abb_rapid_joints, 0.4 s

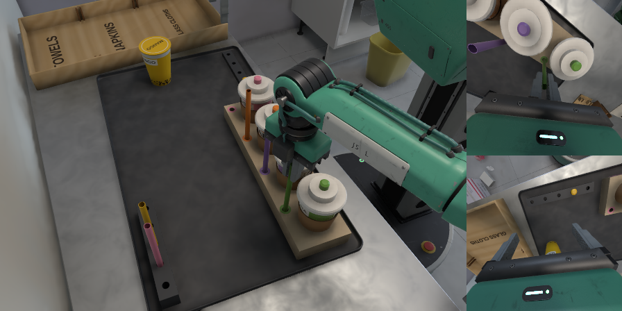R joints 84 79 -83 124 -91 91 -132, 447 -394 955, 0 0 -100, 6 100 0, 109. L joints 87 46 -91 117 87 -88 93, 500 176 925, -2 -1 -100, -38 93 0, 10. Torso joints 608. Camera 764 569 1516, -22 -61 -76, -94 35 -1
T_ROB_R: MoveAbsJ [83.5,79.0,-83.3,123.6,-91.1,90.8,-132.2], vmax, fine, tool0;
T_ROB_R: g_MoveTo 108.6;
T_ROB_L: MoveAbsJ [86.7,45.7,-91.3,116.9,87.3,-87.7,93.5], vmax, fine, tool0;
T_ROB_L: g_MoveTo 9.7;
Set_torso [607.9];

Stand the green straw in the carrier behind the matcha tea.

T_ROB_L: MoveAbsJ [86.6,45.7,-91.3,116.8,87.3,-87.7,93.4], vmax, fine, tool0;
T_ROB_L: g_MoveTo 27.7;
